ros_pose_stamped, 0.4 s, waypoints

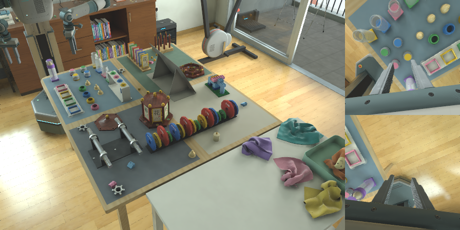R 540 -258 1016, 0 0 -100, -49 -87 0, 48. L 579 145 1012, -1 0 -100, 91 -42 -1, 48. Base. Camera 2641 -207 2024, -67 38 -64, 50 87 0
right_pose: {position: {x: 0.5401, y: -0.2577, z: 1.0165}, orientation: {x: 0.968, y: -0.252, z: 0.000, w: 0.002}}
right_gripper: {position: 0.0475}
left_pose: {position: {x: 0.5791, y: 0.1454, z: 1.0123}, orientation: {x: -0.842, y: -0.540, z: 0.004, w: 0.003}}
left_gripper: {position: 0.0479}
base: {forward: 0.0000, left: 0.0000, turn_left: 0.000}

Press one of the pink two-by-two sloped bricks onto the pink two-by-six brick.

right_pose: {position: {x: 0.5400, y: -0.2573, z: 1.0167}, orientation: {x: 0.968, y: -0.252, z: 0.000, w: 0.002}}
left_pose: {position: {x: 0.5790, y: 0.1460, z: 1.0124}, orientation: {x: -0.842, y: -0.540, z: 0.004, w: 0.002}}
base: {forward: 0.0116, left: -0.0673, turn_left: 0.021}
